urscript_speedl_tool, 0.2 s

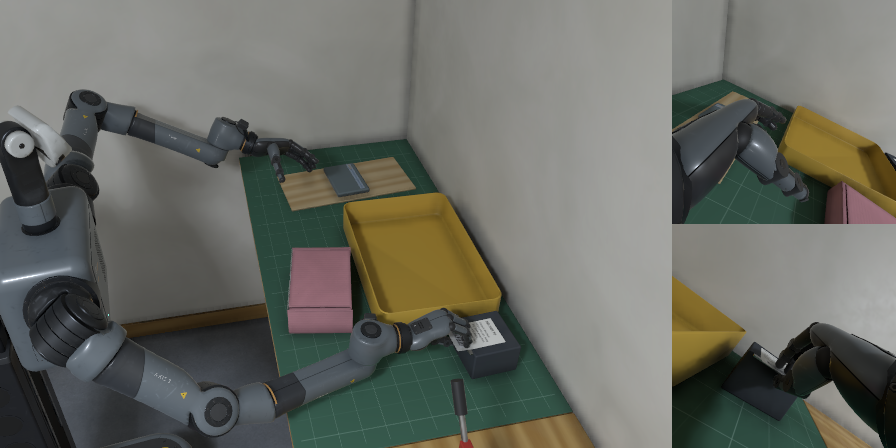R 260 1071 1030, 68 71 18, 68 -71 19, 9, tips 17 34 124, 25 59 124, 6 59 125, -13 57 121. L -109 953 1538, 60 53 -60, -70 -1 -71, 96, tips 16 11 122, 29 -105 124, 6 -105 125, -18 -104 121. Base. Camera 1912, 0 59 80, 100 0 0

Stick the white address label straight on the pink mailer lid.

speedl(in_tool([0.000, 0.000, 0.000, 0.00, 0.00, 0.00]), a=5) # right
rq_move(255) # right
set_thumb([0.000, 0.015, 0.002]) # right
set_index([-0.001, -0.013, 0.005]) # right
set_middle([0.000, 0.005, 0.002]) # right
set_ring([0.001, -0.011, 0.000]) # right
speedl(in_tool([0.000, 0.000, 0.000, 0.00, 0.00, 0.00]), a=5) # left
rq_move(0) # left
set_thumb([0.000, 0.000, 0.000]) # left
set_index([0.000, 0.000, 0.000]) # left
set_middle([0.000, 0.000, 0.000]) # left
set_ring([0.000, 0.000, 0.000]) # left
set_base([0.000, 0.000, 0.00])
